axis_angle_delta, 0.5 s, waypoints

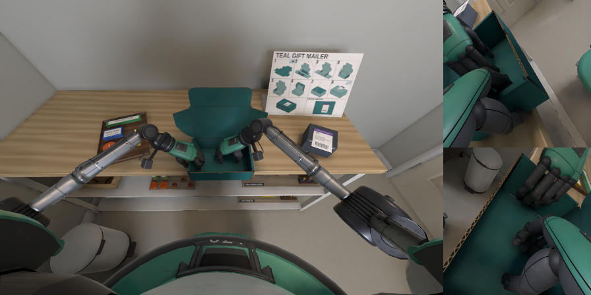R 433 -13 18, 0 -4 -100, -1 100 -4, 44, tips 15 17 124, 21 76 125, 4 77 125, -13 77 121, -28 79 109. L 393 144 26, -1 -1 -100, -4 100 -1, 19, tips 15 -44 123, 21 -77 125, 4 -78 125, -13 -77 121, -28 -76 109. Base. Head 2 50. Camera 101 4 561, 60 3 -80, 4 -100 0

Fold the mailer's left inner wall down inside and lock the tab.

right position: 0.0 -0.7 -0.9; rotation: -1.00 0.02 -0.02 1.8; gripper: 4.1; thumb: 0.0 0.0 0.0; index: -0.1 -0.7 0.0; middle: 0.0 0.0 0.0; ring: 0.0 0.0 0.0; little: 0.0 0.0 0.0
left position: 0.2 -0.1 0.8; rotation: -0.45 -0.75 0.49 0.2; gripper: 0.0; thumb: 0.3 -2.4 -1.2; index: 0.0 1.9 -0.4; middle: 0.0 1.2 -0.3; ring: 0.0 0.7 -0.1; little: 0.0 0.3 0.0
base: 0.0 0.0 0.0
